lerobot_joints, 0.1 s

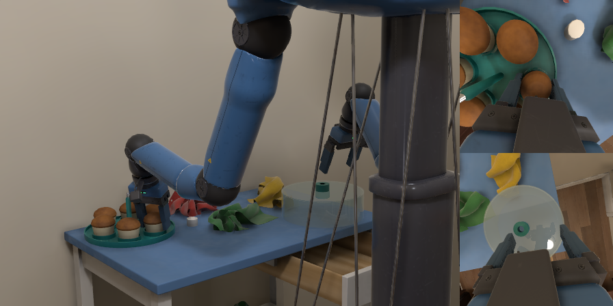R joints 19 -7 136 7 -107 -15, 417 -301 966, 39 0 -92, -1 -100 0, 94. L joints 5 19 85 13 -96 -60, 580 210 856, 15 -22 -96, -84 -55 -1, 58. Torso joints 702. Base. Camera -984 1012 1401, 81 -55 -20, -56 -83 -3
{"right_j1.pos": 18.8, "right_j2.pos": -6.8, "right_j3.pos": 135.6, "right_j4.pos": 7.4, "right_j5.pos": -107.0, "right_j6.pos": -14.9, "right_grip.pos": 100, "left_j1.pos": 5.2, "left_j2.pos": 18.6, "left_j3.pos": 84.7, "left_j4.pos": 13.3, "left_j5.pos": -95.6, "left_j6.pos": -59.9, "left_grip.pos": 62, "t1.pos": 702.3, "forward.pos": 0.0, "left.pos": 0.0, "turn_left.pos": 0.0}

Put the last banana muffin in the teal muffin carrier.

{"right_j1.pos": 18.8, "right_j2.pos": -6.8, "right_j3.pos": 135.6, "right_j4.pos": 7.4, "right_j5.pos": -107.0, "right_j6.pos": -14.9, "right_grip.pos": 100, "left_j1.pos": 5.2, "left_j2.pos": 18.6, "left_j3.pos": 84.7, "left_j4.pos": 13.3, "left_j5.pos": -95.6, "left_j6.pos": -59.9, "left_grip.pos": 77, "t1.pos": 702.3, "forward.pos": 0.0, "left.pos": 0.0, "turn_left.pos": 0.0}
